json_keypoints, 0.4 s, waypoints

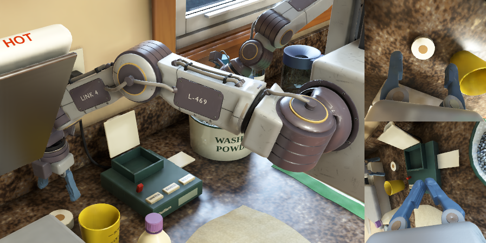R 435 6 192, 44 50 -75, 13 -86 -50, 0. L 507 367 101, 3 -6 -100, -96 -29 -1, 72. Base. Camera -317 814 784, 62 -61 -50, -70 -72 1
{"right": {"points": [382.0, -53.7, 281.6, 433.4, 14.9, 197.0, 436.0, -2.2, 187.0]}, "left": {"points": [503.6, 374.2, 220.4, 463.0, 353.7, 100.2, 551.0, 380.3, 101.1]}, "base": [0.0, 0.0, 0.000]}

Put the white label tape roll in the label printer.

{"right": {"points": [357.6, -81.1, 285.5, 406.2, -12.4, 199.3, 408.8, -30.3, 189.0]}, "left": {"points": [504.1, 387.7, 209.3, 463.2, 365.3, 89.6, 550.5, 394.3, 89.7]}, "base": [0.0, -0.1, 0.000]}
